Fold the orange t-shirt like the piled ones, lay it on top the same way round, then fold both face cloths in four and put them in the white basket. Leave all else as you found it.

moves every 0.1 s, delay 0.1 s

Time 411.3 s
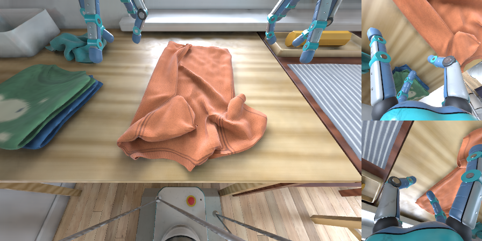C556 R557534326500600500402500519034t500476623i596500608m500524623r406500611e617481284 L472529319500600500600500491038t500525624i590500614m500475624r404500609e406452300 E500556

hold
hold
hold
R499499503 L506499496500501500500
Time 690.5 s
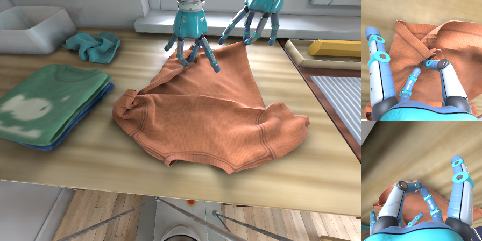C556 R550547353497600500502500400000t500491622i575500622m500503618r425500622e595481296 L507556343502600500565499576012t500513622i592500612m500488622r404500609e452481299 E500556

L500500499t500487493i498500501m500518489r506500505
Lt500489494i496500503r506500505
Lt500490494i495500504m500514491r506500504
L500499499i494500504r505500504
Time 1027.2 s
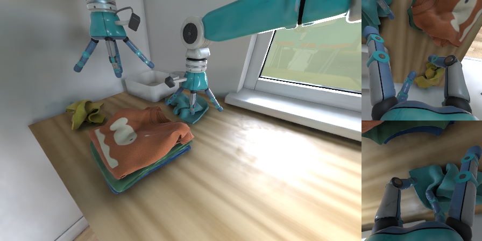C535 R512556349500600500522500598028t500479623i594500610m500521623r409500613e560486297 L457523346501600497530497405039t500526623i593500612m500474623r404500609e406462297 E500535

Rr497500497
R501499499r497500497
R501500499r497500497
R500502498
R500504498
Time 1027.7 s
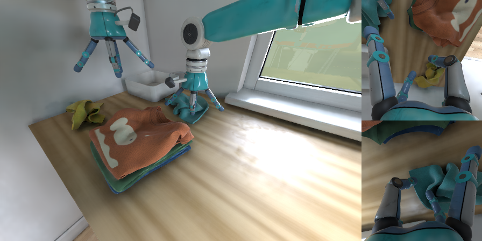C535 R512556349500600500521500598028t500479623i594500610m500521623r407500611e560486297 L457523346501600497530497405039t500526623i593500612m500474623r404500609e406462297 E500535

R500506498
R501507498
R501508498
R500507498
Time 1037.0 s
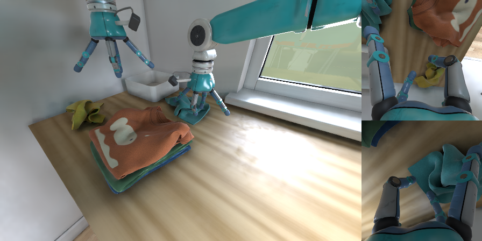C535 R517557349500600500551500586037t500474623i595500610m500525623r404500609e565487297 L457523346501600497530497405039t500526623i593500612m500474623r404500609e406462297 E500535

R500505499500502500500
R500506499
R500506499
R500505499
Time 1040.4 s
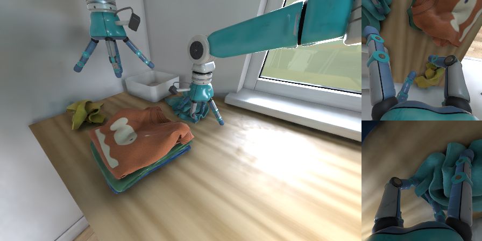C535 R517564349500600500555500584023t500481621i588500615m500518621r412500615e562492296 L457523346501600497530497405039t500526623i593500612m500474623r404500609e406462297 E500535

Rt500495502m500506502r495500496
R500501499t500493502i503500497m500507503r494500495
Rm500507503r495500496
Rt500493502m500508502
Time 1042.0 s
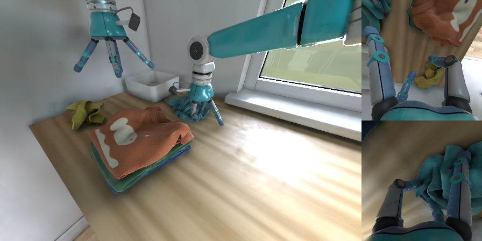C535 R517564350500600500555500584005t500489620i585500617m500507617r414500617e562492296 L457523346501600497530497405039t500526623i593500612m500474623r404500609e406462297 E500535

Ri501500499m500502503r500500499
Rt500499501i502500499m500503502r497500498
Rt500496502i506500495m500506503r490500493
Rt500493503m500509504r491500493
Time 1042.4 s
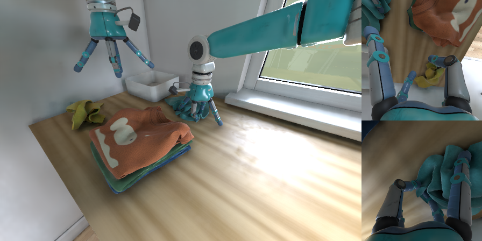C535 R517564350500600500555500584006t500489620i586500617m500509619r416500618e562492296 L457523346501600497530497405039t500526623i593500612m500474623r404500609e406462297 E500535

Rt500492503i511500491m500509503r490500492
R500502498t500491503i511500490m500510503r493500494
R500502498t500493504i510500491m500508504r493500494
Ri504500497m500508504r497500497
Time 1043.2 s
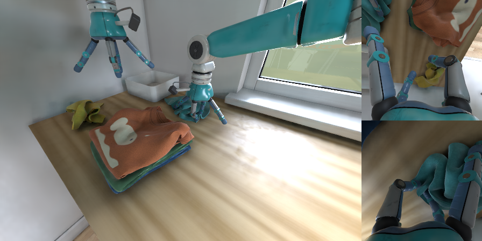C535 R517564349500600500555500584007t500489620i595500610m500510619r405500610e562492296 L457523346501600497530497405039t500526623i593500612m500474623r404500609e406462297 E500535

Rt500508496i495500504m500488494r505500504
R501501499t500510495i495500504m500487492r505500504
Ri495500504r506500504
Ri494500504m500486492r506500504
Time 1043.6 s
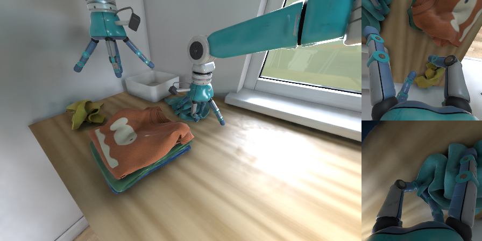C535 R517564349500600500555500584003t500491620i589500614m500507618r411500615e562492296 L457523346501600497530497405039t500526623i593500612m500474623r404500609e406462297 E500535

Rt500510494
R501502500i496500503r505500503
Rt500511494i495500503m500486491
Ri496500502
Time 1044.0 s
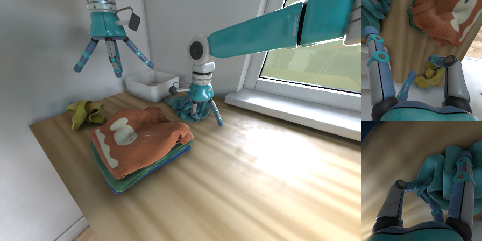C535 R517564349500600500555500584003t500490620i585500617m500507619r418500619e562492296 L457523346501600497530497405039t500526623i593500612m500474623r404500609e406462297 E500535

Ri498500501r502500501
R500501499i497500501r502500501
Ri496500502
Rr502500501
Ri495500503m500485491
R501502499
Ri496500502
Ri498500501r501500500
Ri498500501
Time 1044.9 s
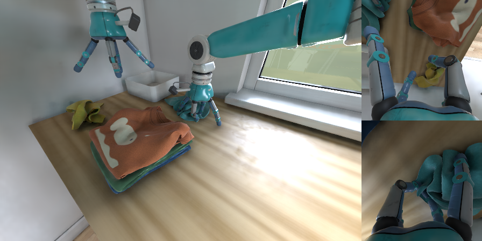C535 R517564349500600500555500584002t500491620i580500620m500507619r423500621e562492296 L457523346501600497530497405039t500526623i593500612m500474623r404500609e406462297 E500535

R500501499i497500501r501500500
Rr502500501
hold
R501502499i496500502
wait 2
R501495498
R502491496500499500500
R503487495500498500500
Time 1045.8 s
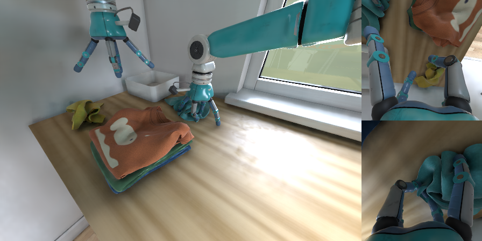C535 R517564349500600500555500584002t500491620i578500621m500507619r425500622e563491296 L457523346501600497530497405039t500526623i593500612m500474623r404500609e406462297 E500535

R503483493500497500500t500512493
R506484490500496500500
R510489486500495500500m500485490
R514493483500494500500
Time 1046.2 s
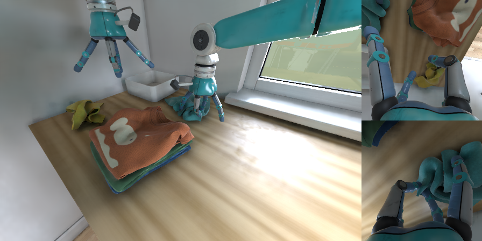C535 R519558346500600500551500586002t500491621i576500622m500507619r425500622e569488297 L457523346501600497530497405039t500526623i593500612m500474623r404500609e406462297 E500535

R516494480500493500500
R518494478499493500500
R521495477499493500500
R522496477500493500500
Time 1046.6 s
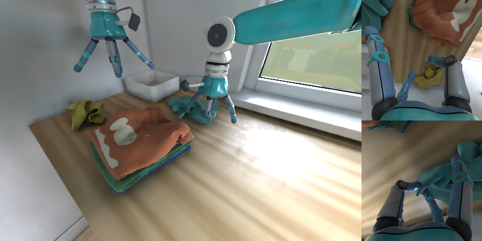C535 R525556338500600500542500591002t500491621i575500622m500506619r425500622e582487296 L457523346501600497530497405039t500526623i593500612m500474623r404500609e406462297 E500535

R521497478500493500500e528494494
R520498480499493500500
R520498481499493500500
R521499481500493500500
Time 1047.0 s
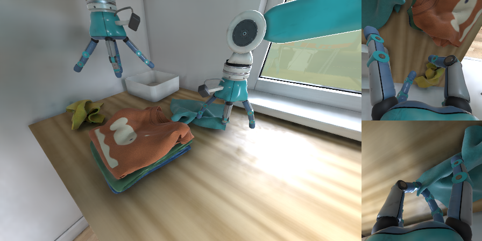C535 R534555329500600500532500595002t500491620i575500622m500506619r425500622e595485293 L457523346501600497530497405039t500526623i593500612m500474623r404500609e406462297 E500535

R521499482500493500500
R520499482500493500500
R520498483500493500500
R521498482499493500500
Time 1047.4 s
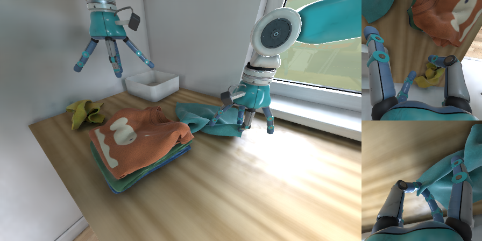C535 R543555322500600501522500598001t500491620i575500622m500506619r425500622e605484289 L457523346501600497530497405039t500526623i593500612m500474623r404500609e406462297 E500535

R521499482499493500500
R520499482500493500500
R520498482500493500500
R520498482500493500500
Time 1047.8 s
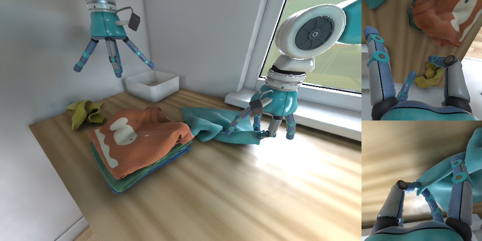C535 R552555314500600500512500599001t500491620i575500622m500506619r425500622e615482283 L457523346501600497530497405039t500526623i593500612m500474623r404500609e406462297 E500535

R519499482500494500500
R518499481500494500500e516492487
R517499481500494500500
R516499480500494500500
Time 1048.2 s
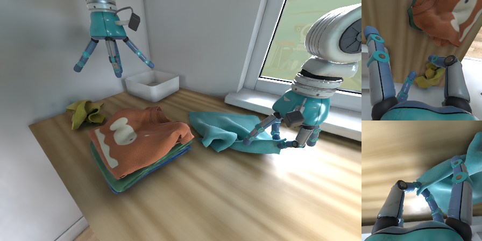C535 R560555306500600500502500600001t500491620i575500622m500506619r425500622e623479277 L457523346501600497530497405039t500526623i593500612m500474623r404500609e406462297 E500535

R516500478499493500500
R515499478500493500500
R514499477500494500500
R513500476500494500500
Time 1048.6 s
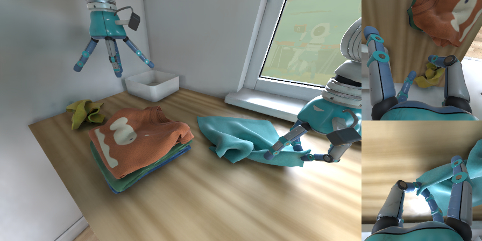C535 R567555297500600500492500600001t500491620i575500622m500506619r425500622e629477270 L457523346501600497530497405039t500526623i593500612m500474623r404500609e406462297 E500535

R512500476500494500500
R512500474500494500500
R511500474500494500500
R510501474500494500500
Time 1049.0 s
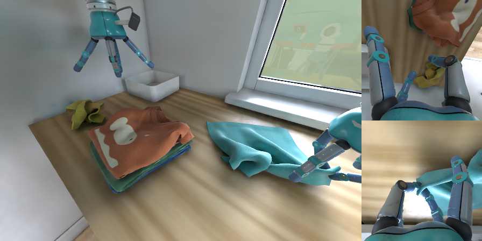C535 R572556287500600500483500598001t500491620i575500622m500506619r425500622e635475263 L457523346501600497530497405039t500526623i593500612m500474623r404500609e406462297 E500535

R509501475500494500500
R509501476499494500500
R507500479499495500500
R505500484500496500500
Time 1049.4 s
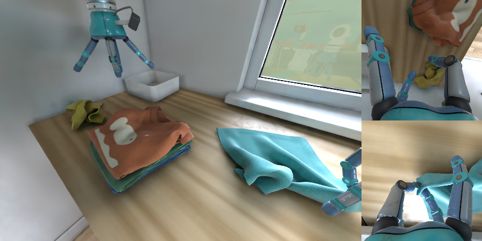C535 R577557276500600500474500596001t500491620i575500622m500506619r425500622e639473256 L457523346501600497530497405039t500526623i593500612m500474623r404500609e406462297 E500535

R504500488
R502499493500499500500
hold
hold
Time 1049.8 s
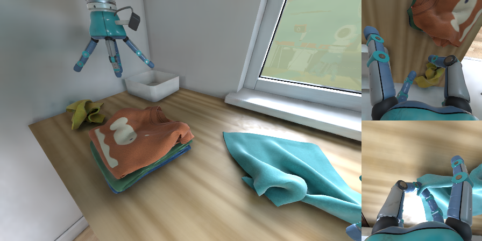C535 R578557271500600500470500595001t500491620i575500622m500506619r425500622e641473252 L457523346501600497530497405039t500526623i593500612m500474623r404500609e406462297 E500535

R500499500
hold
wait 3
R500499501e495490509 B500500498
R499499501e484464528 L502498500 B500500496
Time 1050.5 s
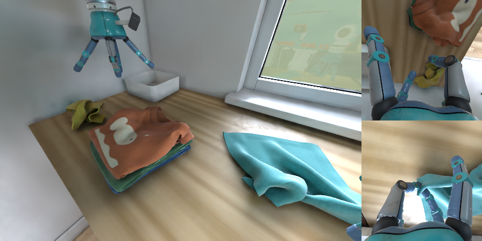C535 R578557271500600500470500595001t500491620i575500622m500506619r425500622e641473252 L457523346501600497530497405039t500526623i593500612m500474623r404500609e406462297 E500535

Re490478517 L503499501500501500500e505499501 B500500494
R500499501500499500500e501504499 L504499501e504503503 B500500491
R500500498e506516491 L506500498500501500500 B500500489
R498497502501499500500e504513493 L506495500 B500499488
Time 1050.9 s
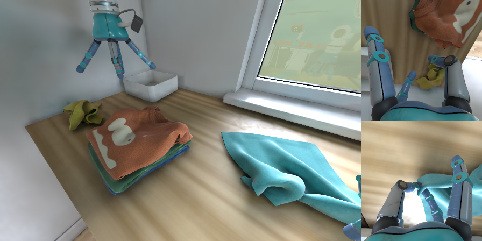C535 R578557272500600500469500595001t500491620i575500622m500506619r425500622e638466258 L459523346501600497529497404039t500526623i593500612m500474623r404500609e407462297 E500535

R497498503501498500500e501511497 L504499500500501500500e505499503 B500499487
R496499505500497500500e499507502 L504498500e505497502 B500498485
R496500506e496506506 L505498500 B500498484
R495500506500498500500e497508505 L503501499 B500497484
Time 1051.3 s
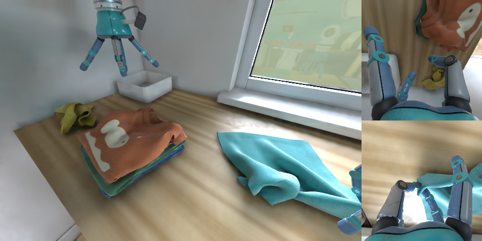C535 R576558274500600500466500594001t500491620i575500622m500506619r425500622e639471257 L461523347501600497528497404039t500526623i593500612m500474623r404500609e408462297 E500535

R494498508500497500500 L504499501500501500500 B500496482
R495499507500496500500 L505497500 B500496481
R494499508501496500500 L505498499 B500495480
R493499509501496500500 L504498500 B500494479
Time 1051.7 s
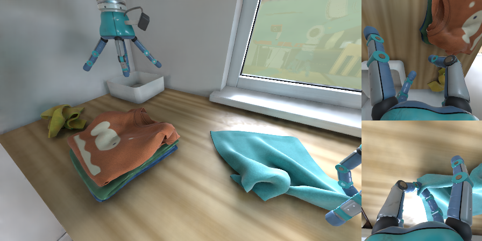C535 R574558277500600500462500593001t500491620i575500622m500506619r425500622e637473260 L463523347501600497527496404039t500526623i593500612m500474623r404500609e410462298 E500535

R492499509500496500500 L504499500500501500500 B500493478
R492499509500496500500 L503499500 B499492478
R491499510500496500500 L503499499 B498491479
R490498510500495500500 L502498499 B498490477
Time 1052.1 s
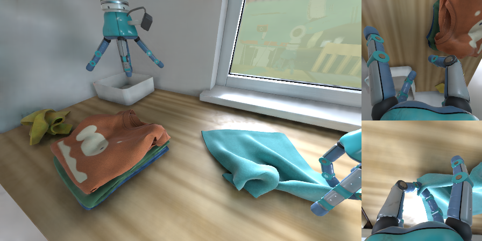C535 R570558282500600500457500590001t500491620i575500622m500506619r425500622e634475264 L464523347501600496527496404039t500526623i593500612m500474623r404500609e412462298 E500535

R490498509500495500500 L504498499 B498489475
R491499510500496500500 L505499500 B498488476
R490499510501495500500 L503499499 B497487476
R489499510501495500500 L502498499 B497486477
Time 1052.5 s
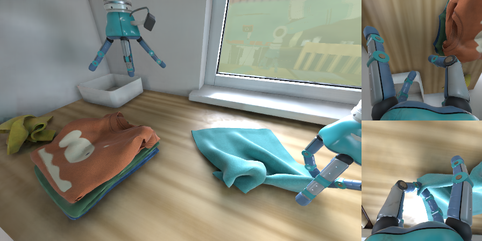C535 R566558286500600500451500587001t500491620i575500622m500506619r425500622e631476269 L466523347501600496526496404039t500526623i593500612m500474623r404500609e413463298 E500535

R489498509500495500500 L502498499 B497485474
R490499509500496500500 L504498499 B497484476
R489499509500495500500 B497483477
R489498508500495500500 L501498498 B497482477
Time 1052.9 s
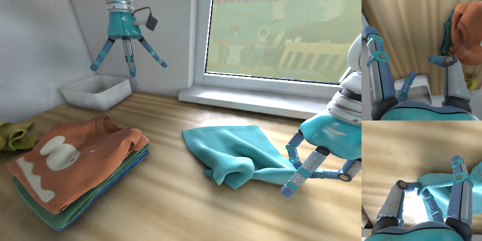C535 R562558291500600500444500583001t500491620i575500622m500506619r425500622e627477274 L467523347501600496527496404039t500526623i593500612m500474623r404500609e414463298 E500535

R489499508500495500500 B497481478
R489499508501495500500 L501499499 B496480479
R489499508501495500500 L501499499 B496478481
R489498507500496500500 B496478479
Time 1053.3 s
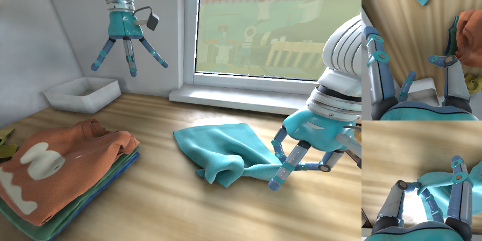C535 R557558295500600501438500579001t500491620i575500622m500506619r425500622e622478278 L467523347501600496527496404039t500526623i593500612m500474623r404500609e414462298 E500535

R491499506500496500500 L503498499 B496477482
R491499506500496500500 L501499499500499500500 B496476482
R491499504500497500500 B496475483
R491498504500497500500 L499498498 B496474486
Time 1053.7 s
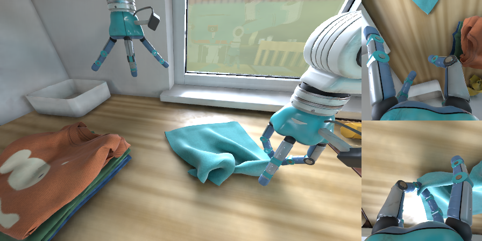C535 R553558298500600500434500575001t500491620i575500622m500506619r425500622e618479281 L468523347501600496527496404039t500526623i593500612m500474623r404500609e414463299 E500535

R491498504500496500500 L497499498 B496473488
R492499505501497500500 L498499498500499500500 B496473489
R493499504501497500500 L498499498 B495472491
R495498502 L499498498 B495471492
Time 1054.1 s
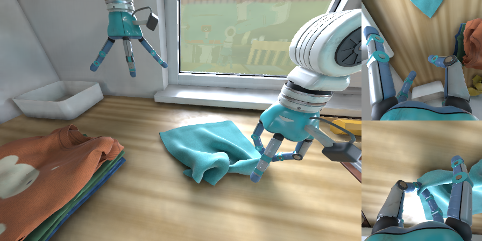C535 R549558300500600500430500572001t500491620i575500622m500506619r425500622e615480283 L467523347501600496528496404039t500526623i593500612m500474623r404500609e414462299 E500535

R496498501500498500500 L498498498501499500500 B495471491
R497499501 B496471493
R497499501500499500500 L498498498 B496471494
R498499501 L498498498
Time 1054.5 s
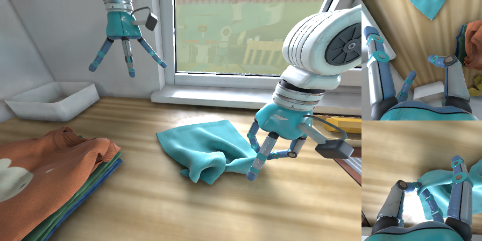C535 R547557301500600500428500570001t500491620i575500622m500506619r425500622e613480284 L467523346501600497529497404039t500526623i593500612m500474623r404500609e413462298 E500535

R496498501500499500500 L494498497500499500500
R496498501500498500500 L495499497
R498499501 L497499499500499500500
hold
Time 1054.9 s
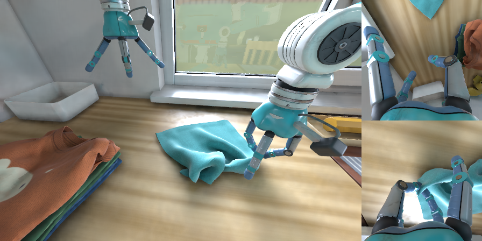C535 R546557302500600500427500568001t500491620i575500622m500506619r425500622e612481285 L465523346501600497530497405039t500526623i593500612m500474623r404500609e411462298 E500535

hold
hold
R500502499 B500500500
R500505499t500511494m500486491
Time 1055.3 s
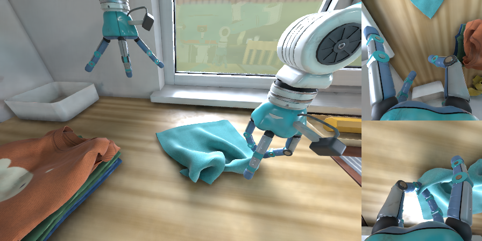C535 R546558302500600500427500568001t500491620i575500622m500506619r425500622e612481285 L464523346501600497531497405039t500526623i593500612m500474623r404500609e411462298 E500535

R500506501t500510494m500487492 L500500501
R503502497500501500500t500509495m500488493 L504498499500501500500
Rt500504497i505500497m500494496r495500497
R500498499t500493501i512500494m500507502r486500492 L501499499500500500500
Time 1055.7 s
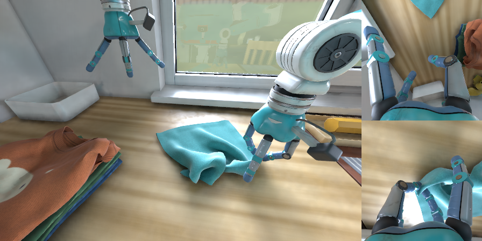C535 R547560302500600500428500569001t500491621i575500622m500506619r425500622e612482285 L465523346501600497530497405039t500526623i593500612m500474623r404500609e412462299 E500535

R498498501500499500500t500486502i515500491m500516504r486500492 L498500500
Rt500486502i513500491m500518504r489500493
Rm500513502r490500492 L499498498
R499499500t500497501i505500496m500506501 L498498498
